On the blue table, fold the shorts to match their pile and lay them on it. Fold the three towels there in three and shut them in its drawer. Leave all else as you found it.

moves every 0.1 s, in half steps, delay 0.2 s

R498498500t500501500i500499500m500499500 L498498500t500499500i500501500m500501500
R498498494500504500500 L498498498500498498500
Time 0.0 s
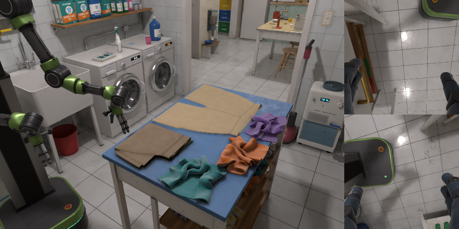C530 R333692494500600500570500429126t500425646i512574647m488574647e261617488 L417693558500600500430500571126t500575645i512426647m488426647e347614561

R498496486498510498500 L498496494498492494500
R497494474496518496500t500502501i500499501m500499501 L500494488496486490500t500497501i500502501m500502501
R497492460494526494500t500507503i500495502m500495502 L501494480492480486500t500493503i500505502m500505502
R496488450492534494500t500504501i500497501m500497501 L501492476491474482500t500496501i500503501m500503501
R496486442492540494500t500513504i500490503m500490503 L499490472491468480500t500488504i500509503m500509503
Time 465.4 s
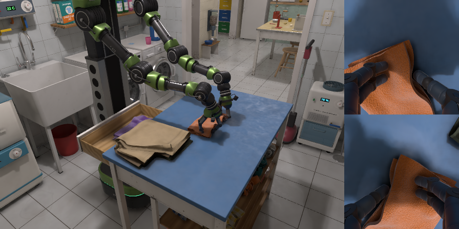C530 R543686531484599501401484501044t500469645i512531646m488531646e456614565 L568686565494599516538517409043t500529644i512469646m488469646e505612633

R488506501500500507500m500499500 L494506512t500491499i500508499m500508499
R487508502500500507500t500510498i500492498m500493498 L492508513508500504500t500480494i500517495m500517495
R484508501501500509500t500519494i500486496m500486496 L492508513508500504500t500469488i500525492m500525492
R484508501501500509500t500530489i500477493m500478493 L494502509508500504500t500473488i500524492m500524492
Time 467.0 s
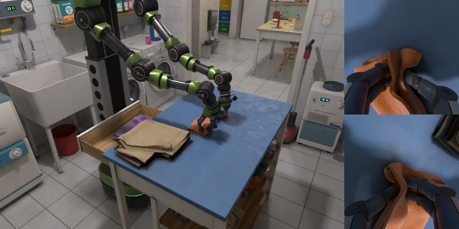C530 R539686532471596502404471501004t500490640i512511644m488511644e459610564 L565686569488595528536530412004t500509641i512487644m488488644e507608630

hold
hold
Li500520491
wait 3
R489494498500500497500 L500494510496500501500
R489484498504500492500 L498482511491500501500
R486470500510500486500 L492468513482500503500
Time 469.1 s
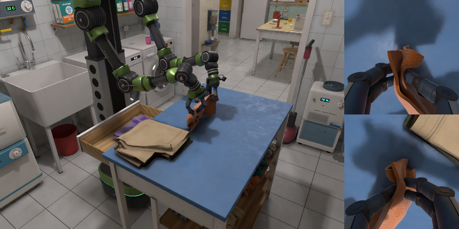C530 R525661541494600506400494498003t500490642i512511644m488509644e437630572 L551661579493600504535506406004t500510641i512488645m488490644e490630650

R428468540497500500500 L435466550500500497500
R429476542 L436476552500500497500
R429484542499500498500 L436484552
R429490542 L436490552i500521490m500519490
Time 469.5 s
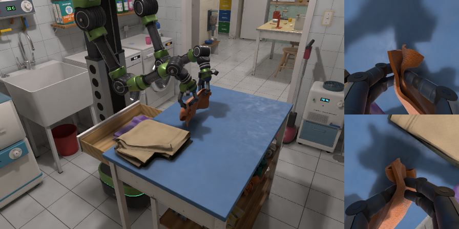C530 R515655547496600504400496498003t500490642i512511644m488509644e429634576 L541656585495600503535504406004t500510642i512488645m488490644e483635656

R428492540500498500500 L436492552500502500500t500476486
R428494540 L436492552
R428494540 L435494553
R427496541 L435496553
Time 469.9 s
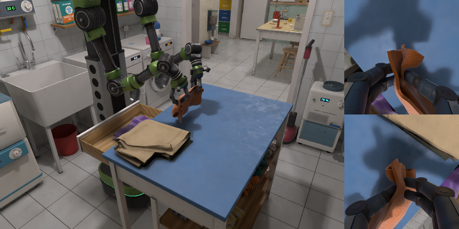C530 R503654556497600504400497497003t500490642i512511644m488509644e417639582 L529654594496600502535503406004t500510642i512488645m488490644e474639664

R427496541 L435496553
R431498541500498503500 L438496551501502502500
R438498536 L444496546
R449498528 L456498538
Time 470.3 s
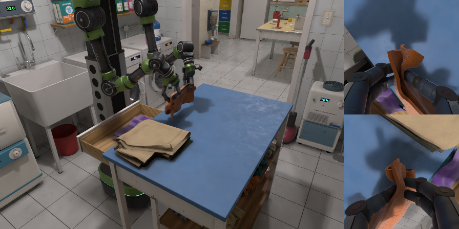C530 R493653562497600504400497497003t500490642i512511644m488509644e410641586 L520653600496600502534503406004t500510642i512488645m488490644e468641670

R459498519 L467498530
R472498509 L480500521
hold
hold
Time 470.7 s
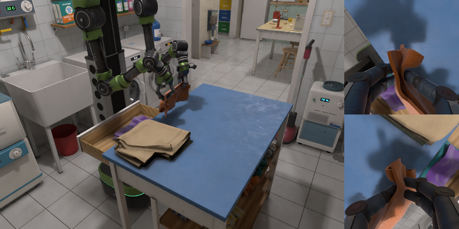C530 R486653567496600504400496496003t500490642i512511644m488509644e401642589 L512653605496600502533503406004t500510642i512488645m488490644e461642677

L500498507
hold
hold
hold
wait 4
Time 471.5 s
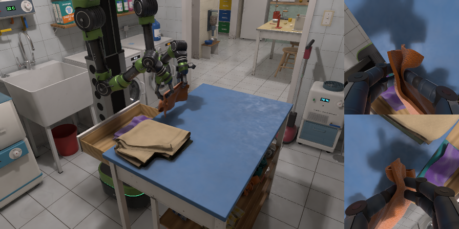C530 R485653567496600505400496496003t500490642i512511644m488509644e401642589 L512653606495600502533504406004t500510642i512488645m488490644e461642677

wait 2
B495497500
B486493500
B475487501
B465482501
B456477501
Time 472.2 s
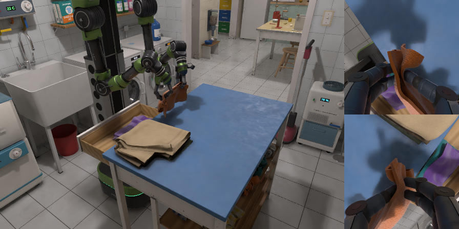C530 R482653568495600505400496496003t500490642i512511644m488509644e398642590 L509654606495600502533504406004t500510642i512488645m488490644e458642678

B449473500
B443471500
B440469501
B439468501
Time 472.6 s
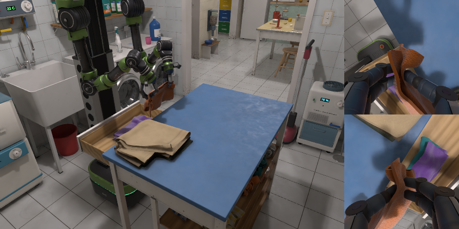C530 R460653571496600504400496496003t500490642i512511644m488509644e379642592 L486653609495600502534504406004t500510642i512488645m488490644e439642681

B440468501
B442470501
R497500495 B446472501
B452475501
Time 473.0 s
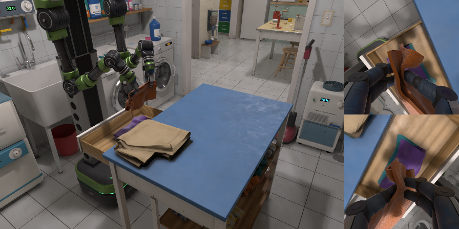C530 R429653575496600504400496495003t500490642i512511644m488509644e344642596 L455653613496600502534504406004t500510642i512488645m488490644e404642685

B460479500
B469484500
B479489500
R502502496498500501500 B489495500
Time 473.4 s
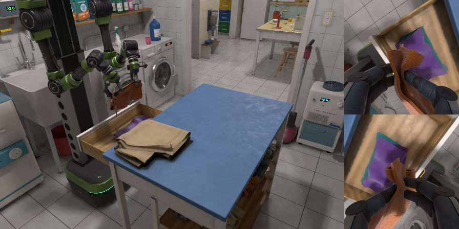C530 R410653577496600504400497495003t500490642i512511644m488509644e328642598 L436653615496600502534504406004t500510642i512488645m488490644e388642687

hold
hold
hold
hold
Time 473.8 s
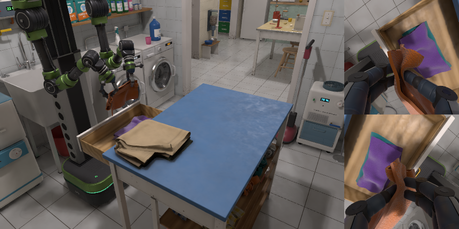C530 R407653578496600504400496495003t500490642i512511644m488509644e322642599 L433653616496600502534504406004t500510642i512488645m488490644e382642688

hold
R494498502500500500500 L494498502
hold
hold
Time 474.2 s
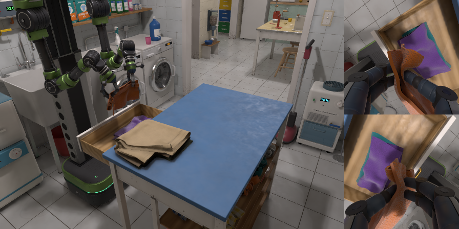C530 R407653578496600504400496495003t500490642i512511644m488509644e322642599 L433653616495600502534504406004t500510642i512488645m488490644e382642688

L502498503
hold
hold
hold
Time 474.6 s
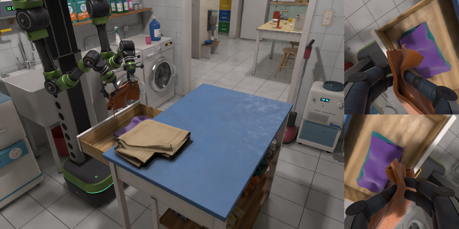C530 R407653578496600505400496495003t500490642i512511644m488509644e322642599 L433653616495600503534504406004t500510642i512488645m488490644e382642687

hold
hold
hold
hold
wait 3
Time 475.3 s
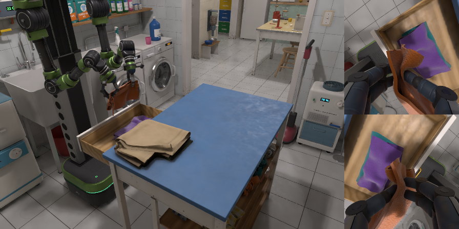C530 R407653578496600504400496495003t500490642i512511644m488509644e322642599 L433653616496600502534504406004t500510642i512488645m488490644e382642687

hold
R488500504 L491500511
R479500512 L481500518
R464504522 L468504527
R454508529497502499500 L458508534
R446516535 L452516540
R444522539498504501500 L447520543
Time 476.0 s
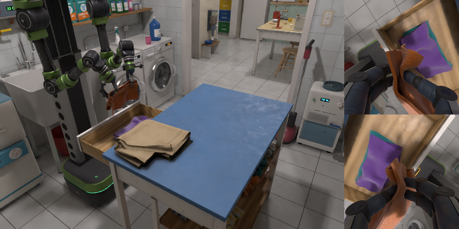C530 R405654580496600504400496495003t500490642i512511644m488509644e320642600 L431654617496600502534504406004t500510642i512488645m488490644e380642690

R443528537 L446526542
R444532536498502501500 L448530541
R446538535 L450538540
R448544533 L451544538
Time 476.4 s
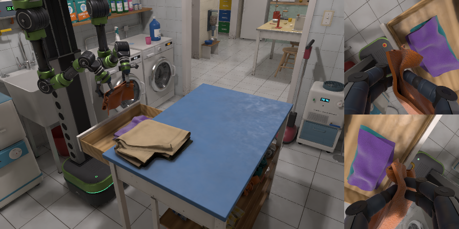C530 R396658586496600504400496497003t500490642i512511644m488509644e305642604 L421658624496600502534504406004t500510642i512488645m488490644e371642701

R453552530 L455552533
R460558523 L463558528
R473566514 L476566519
R486572505501500502500 L490570510501500502500
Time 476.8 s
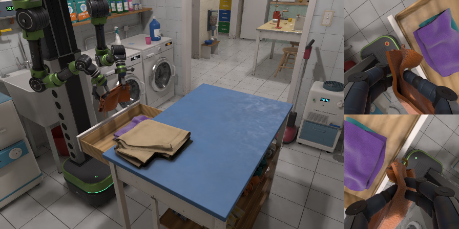C530 R388665592496600503400496497003t500490642i512511644m488509644e293639606 L414665629496600503534504406004t500510642i512488645m488490644e365639712

R497570499503500505500 L501570504503500505500
R507566493505502507500 L509564496505500507500
R524556481506502508500 L527556486506500508500
R539548468507500510500 L542548473507500510500
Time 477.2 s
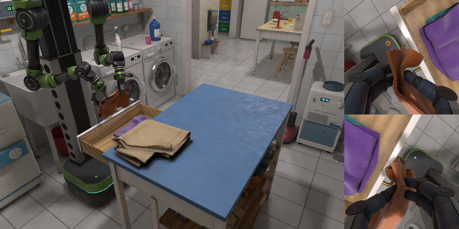C530 R386675593495600504400495497003t500490642i512511644m488509644e289638607 L412675631495600503534505406004t500510642i512488645m488490644e363638715

R550542460507500510500 L555542467505500511500
R554538458507500510500 L558538465507500510500
R549534462507500510500 L553534468507500510500
R542528466506500508500 L546528471506500508500
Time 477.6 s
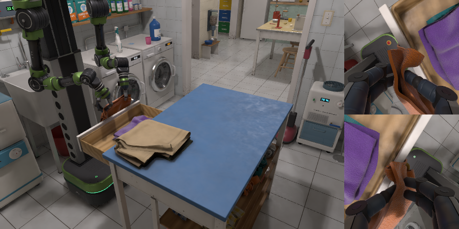C530 R391684590490599508401490497003t500490642i512511644m488509644e297640606 L417684627489599507534510406004t500510642i512488645m488490644e366640708

R532522473503500508500 L534520479505500507500
R522514480502500506500 L527514486503500505500
R514508488 L517506493
hold
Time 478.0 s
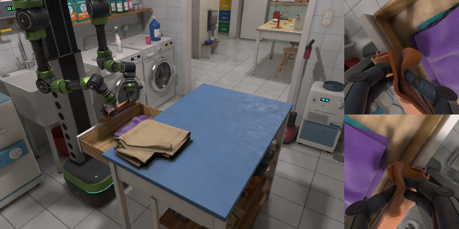C530 R399689584485598511401485497003t500490642i512511644m488509644e308642604 L425689622484598510533515407004t500510642i512488645m488490645e373642698

hold
hold
hold
R503504493501500502500 L507504500501500502500
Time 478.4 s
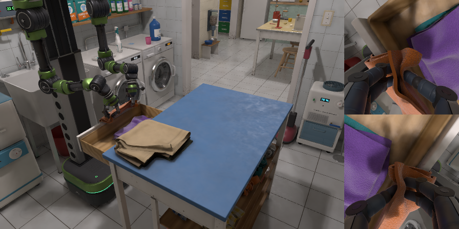C530 R401690583483598512401483497003t500490642i512511644m488509644e312642603 L427690620482598511533516407004t500510642i512488645m488490645e375642696

R511510488502500503500 L515510494502500503500
R524518479505500507500 L527518486503500505500
R534524472506500508500 L537522479505502507500
R542526466506500508500 L545526477506502508500
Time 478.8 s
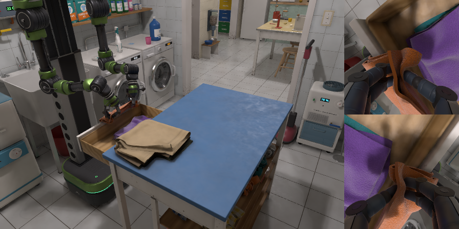C530 R403692582482597513402482497003t500490642i512511644m488510644e315642602 L429692619481597512533518407004t500510641i512488645m488490645e377642693

R549528462505500511500 L551526472507500510500
R552526459504500509500 L552526469507500510500
R555524457504500509500 L553524468506500508500
R555522457505500507500 L555524467505500507500
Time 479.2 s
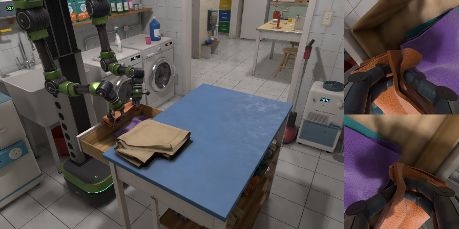C530 R410696577477596516403477496003t500490641i512511644m488510644e323642599 L435696615476596515531522408004t500510641i512488645m488490645e383642687

R555522457 L555522467
R549524462 L550524470
R542524466499500498500 L542524476499500498500
R531524474498500497500 L530522484
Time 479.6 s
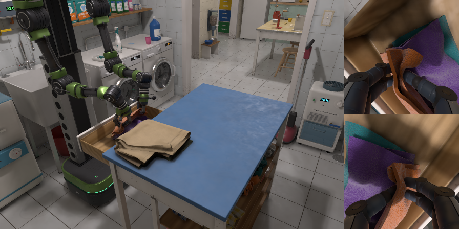C530 R419700571473594519404474495003t500490641i512511644m488510644e336640593 L444700609473595517530526408004t500509641i512487645m488490645e392640678

R521520481 L520518491498500497500
L512512496
hold
R498500497497500499500
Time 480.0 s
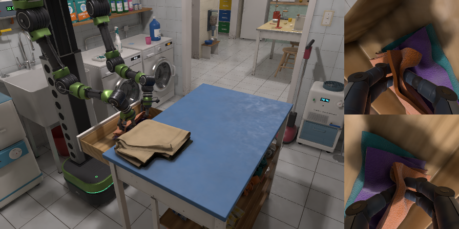C530 R425704567474595519403475495003t500490641i512511644m488510644e342638590 L449704605473595517531525408004t500509641i512487645m488490645e397638673

hold
hold
hold
hold
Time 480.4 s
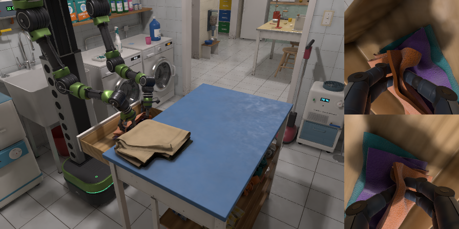C530 R425704567475595518403475496003t500490641i512511644m488510644e343637590 L449704605474595516531524408004t500509641i512487645m488490645e397638673

hold
R498498497499500498500
Rt500522489i500482492m500483492 L499498503501502497500t500478488i500519491m500517491
Rt500518491i500484493m500486493 Lt500481491i500517493m500515493
Rt500517492i500485494m500487494 L499498503499500498500t500483492i500515494m500514494
R498500497499500498500t500511495i500490496m500491496 L502498503499500498500t500488496i500511496m500509496
R499500496498500497500t500499501i500500499m500501500 L502498503498500497500t500501501i500502499m500500499
